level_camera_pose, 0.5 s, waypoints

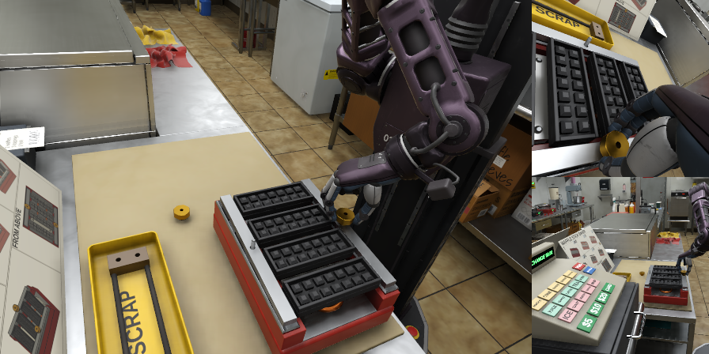R 165 369 414, 0 100 0, -95 0 30, 22, tips 12 21 104, 20 56 105, 6 57 106, -8 35 47, -18 35 43. Base. Camera 484, 7 60 80, 99 -11 0
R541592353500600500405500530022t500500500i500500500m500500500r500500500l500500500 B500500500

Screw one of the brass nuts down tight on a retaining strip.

R541592353500600500408500539040t500492500i500510500m500509499r500499503l500498503
